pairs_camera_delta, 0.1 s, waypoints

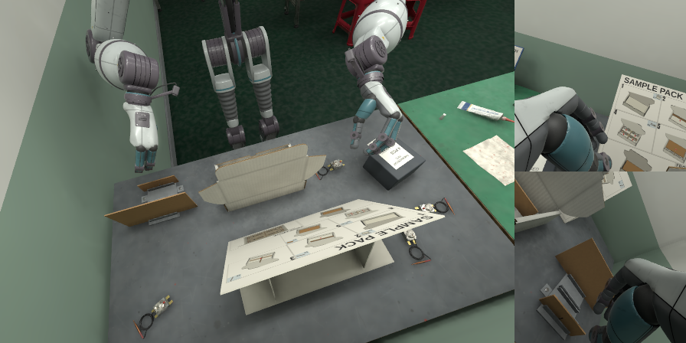R -342 -33 694, -39 64 66, 31 77 -56, 19, tips 21 38 153, 30 78 154, 6 78 154. L 285 -70 619, -39 88 26, -70 -47 54, 17, tips 22 -39 154, 30 -76 155, 6 -76 155. Base. Camera 1489, -8 -50 -86

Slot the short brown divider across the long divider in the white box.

R: position x=-4 y=+12 z=+11 rotation rx=-0.1 ry=+0.1 rz=+0.0 thumb thumb_x=+0 thumb_y=+0 thumb_z=+0 index index_x=+0 index_y=+0 index_z=+0 middle middle_x=+0 middle_y=+0 middle_z=+0 | L: position x=-1 y=+0 z=+1 grip=+1 thumb thumb_x=+0 thumb_y=+0 thumb_z=+0 middle middle_x=+0 middle_y=+1 middle_z=+0 | base forward=+0 left=+0 turn_left=+0.0
